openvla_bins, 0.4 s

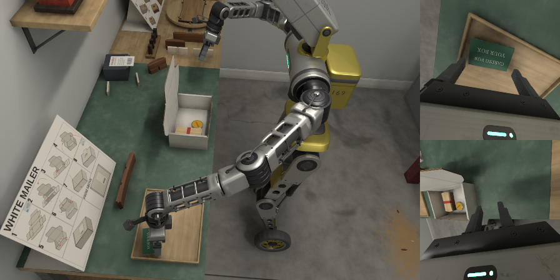R -37 -372 1475, -39 78 49, -3 -54 84, 34. L -173 317 1091, -11 64 76, -13 -77 63, 103. Base. Camera 1082, 4 -64 -77

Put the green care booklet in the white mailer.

128 128 128 128 128 128 78 127 133 136 128 128 128 239 128 128 128
